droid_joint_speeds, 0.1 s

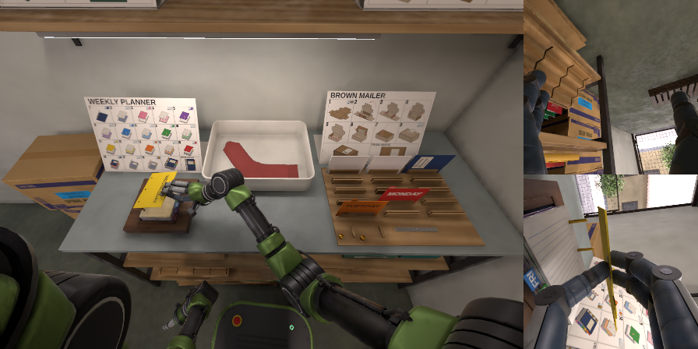R joints -44 24 86 33 -76 -43, 452 361 926, 0 100 -7, 3 7 100, 0, tips 0 -8 144, 12 5 146, -12 5 146. L joints 2 -22 69 -42 -88 -1, 159 366 460, 9 49 -87, -89 44 16, 126, tips 0 75 145, 12 -74 147, -12 -74 147. Torso joints 524. Base. Head 6 53. Camera 106 10 1522, 60 6 -80, 10 -100 0

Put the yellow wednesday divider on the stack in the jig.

[0.00, 0.00, 0.00, 0.00, 0.00, 0.00, 1.00, 0.000, 0.000, 0.000, 0.000, 0.000, 0.000, 0.000, 0.000, 0.000, 0.00, 0.00, 0.00, 0.00, 0.00, 0.00, 0.00, 0.000, 0.000, 0.000, 0.000, 0.000, 0.000, 0.000, 0.000, 0.000, 0.000, 0.000, 0.000, 0.00, 0.00, 0.00]
